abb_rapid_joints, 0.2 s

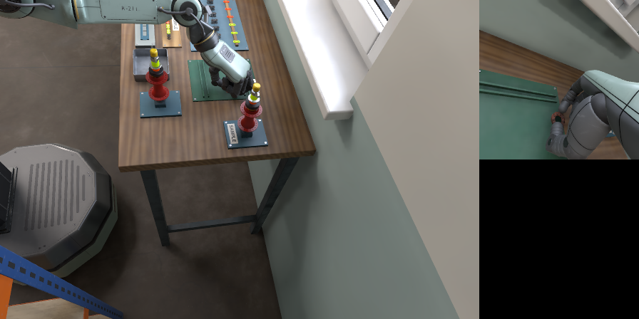R joints 0 25 60 -25 -55 43, 743 -54 797, 2 -1 -100, 83 -56 2, 10, tips 23 34 129, 24 75 130, 8 52 84, -13 49 74. Torso joints 724. Base. Camera 529 -666 1467, 23 48 -85, 96 -24 13
MoveAbsJ [-0.2,25.5,60.0,-25.4,-55.1,43.4], vmax, fine, tool0;
g_MoveTo 10.4;
Set_thumb [22.8,33.8,128.6];
Set_index [23.7,74.6,130.5];
Set_middle [8.4,52.1,83.5];
Set_ring [-13.5,49.0,74.4];
Set_torso [724.4];
Set_base [0.0,0.0,0.0];

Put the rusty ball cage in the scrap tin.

MoveAbsJ [-2.5,21.1,70.1,-26.6,-62.2,45.0], vmax, fine, tool0;
g_MoveTo 0.0;
Set_thumb [22.8,37.8,126.6];
Set_index [24.7,69.3,129.3];
Set_middle [8.4,52.1,80.5];
Set_ring [-13.5,50.0,71.4];
Set_base [0.1,0.0,0.0];
